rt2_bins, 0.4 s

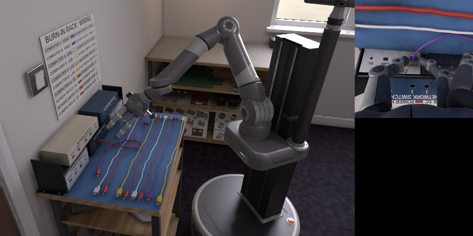R 612 -293 43, 64 -35 -69, 49 87 0, 23, tips 0 -24 175, 30 121 160, 0 22 178, -30 125 156. Base. Camera 811 856 756, -34 -78 -52, -92 38 3

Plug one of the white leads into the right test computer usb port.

0 96 149 161 134 138 127 214 128 127 129 128 129 127 128 128 128 128 128 128 128 128 128
